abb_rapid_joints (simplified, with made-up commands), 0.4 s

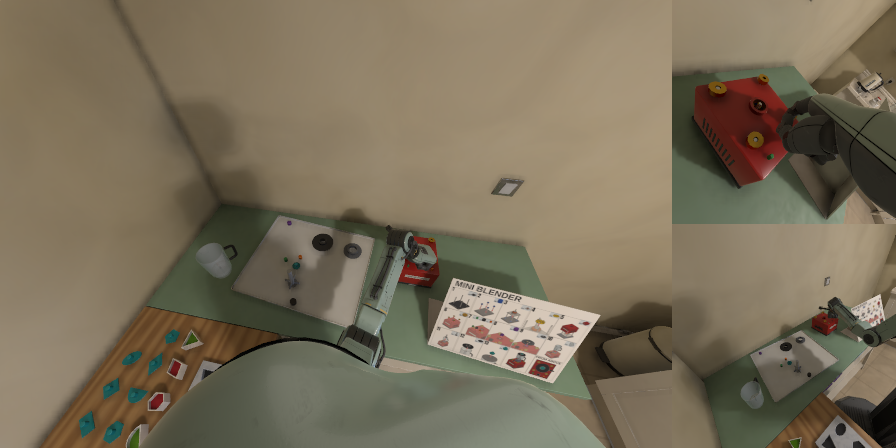R joints 55 20 85 -29 -81 50, 357 -543 145, 0 0 -100, -29 -96 0, 0, tips 42 93 114, 35 126 147, 7 48 77, -13 45 71. Torso joints 826. Base. Head -29 49. Camera 98 -34 953, 57 -31 -76, -48 -88 0
MoveAbsJ [55.0,20.1,84.9,-28.9,-81.3,50.1], v10, fine, tool0;
g_MoveTo 0.0;
Set_thumb [41.7,93.1,113.7];
Set_index [34.9,126.4,146.7];
Set_middle [6.9,48.4,77.4];
Set_ring [-13.1,45.1,70.9];
Set_torso [825.7];
Set_base [0.0,0.0,0.0];
Set_head [-28.6,49.3];

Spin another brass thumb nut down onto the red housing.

MoveAbsJ [58.8,18.2,88.1,-26.8,-80.5,45.9], v100, fine, tool0;
Set_thumb [41.7,93.1,113.6];
Set_index [37.9,132.2,144.8];
Set_middle [6.9,48.4,77.0];
Set_ring [-13.2,45.5,70.7];
Set_base [0.1,0.0,0.0];
